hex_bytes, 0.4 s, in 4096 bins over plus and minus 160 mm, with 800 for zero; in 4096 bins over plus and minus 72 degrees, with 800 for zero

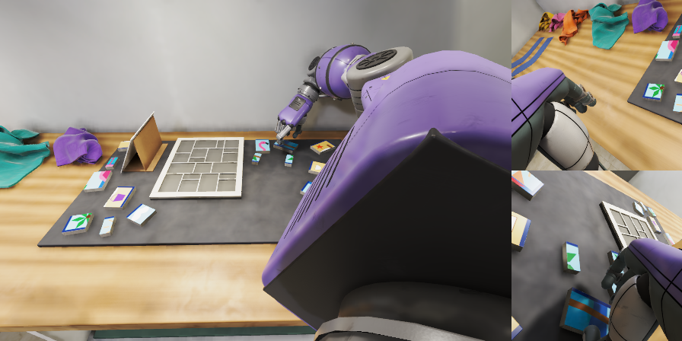R 101 370 584, -13 99 8, -70 -3 -71, 30, tips 16 16 107, 16 79 108, 6 44 74, -10 40 66. L -305 198 123, 0 100 0, 87 0 -49, 96, tips 15 12 123, 21 -106 124, 4 -106 125, -13 -107 122. Base. Head -61 40. Camera 404, 0 64 77, 100 0 0

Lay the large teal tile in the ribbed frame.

8067FE826800800800AF7800800800800800800800800800800800800800800800800800800000800800800800800800800800800800800800800800800800800
